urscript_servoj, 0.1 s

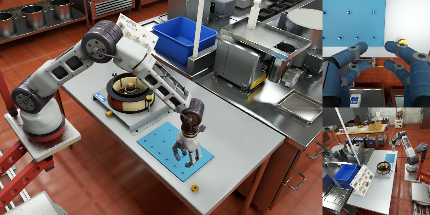R joints 57 44 87 0 49 31, 619 -526 116, 0 1 -100, 4 -100 -1, 27, tips 18 -21 146, 18 22 147, -18 21 146, -18 -22 147. Torso joints 432. Base. Camera 31 -988 1012, 52 55 -65, 74 -67 3
servoj([0.9898, 0.7727, 1.5253, 0.0082, 0.8522, 0.5373])
rq_move(200)
set_thumb([0.018, -0.021, 0.146])
set_index([0.018, 0.022, 0.147])
set_middle([-0.018, 0.021, 0.146])
set_ring([-0.018, -0.022, 0.147])
set_torso([0.432])
set_base([0.000, 0.000, 0.0000])

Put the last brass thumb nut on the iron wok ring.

servoj([1.0525, 0.8709, 1.3929, 0.0093, 0.8802, 0.2553])
rq_move(199)
set_thumb([0.018, -0.022, 0.147])
set_middle([-0.018, 0.022, 0.146])
set_ring([-0.018, -0.021, 0.147])
